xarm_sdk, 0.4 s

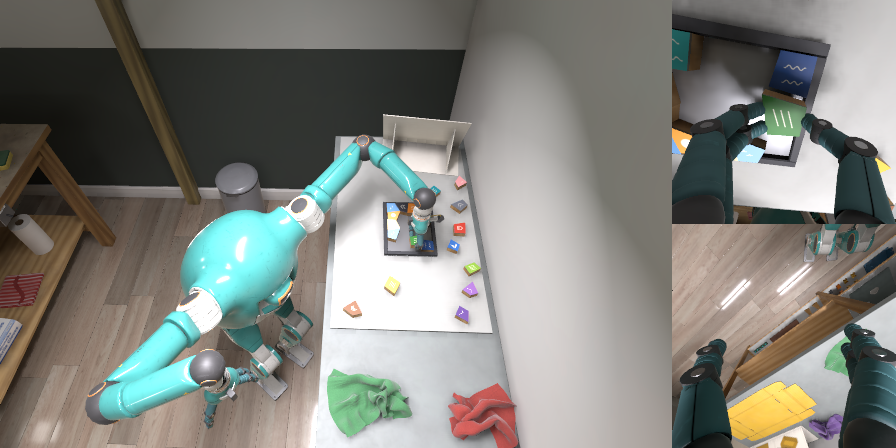R 333 -341 260, 0 0 -100, 0 100 0, 126, tips 0 -75 146, 12 74 147, -12 74 147. L 386 484 66, 0 0 -100, 67 -74 0, 36, tips 0 27 145, 12 -27 147, -12 -25 146. Base. Camera 756 -408 1412, -39 46 -80, 78 62 -2
right.set_servo_cartesian([332.7, -340.7, 260.0, -180.0, -0.3, 180.0])
right.set_gripper_position(850)
right.move_thumb(0.0, -74.9, 145.6)
right.move_index(11.5, 73.7, 146.7)
right.move_middle(-11.5, 73.6, 146.7)
left.set_servo_cartesian([385.9, 483.8, 66.0, -179.9, 0.1, 42.0])
left.set_gripper_position(245)
left.move_thumb(0.0, 27.2, 145.0)
left.move_index(11.5, -27.2, 146.6)
left.move_middle(-11.5, -25.2, 146.4)
base.move(0.0, 0.0, 0.0)

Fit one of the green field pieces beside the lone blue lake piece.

left.set_servo_cartesian([389.3, 483.0, 48.4, -179.7, -0.3, 42.0])
left.set_gripper_position(144)
left.move_thumb(0.0, 8.0, 139.1)
left.move_index(11.5, -10.7, 142.4)
left.move_middle(-11.5, -10.5, 142.4)
base.move(0.1, 0.0, 0.0)
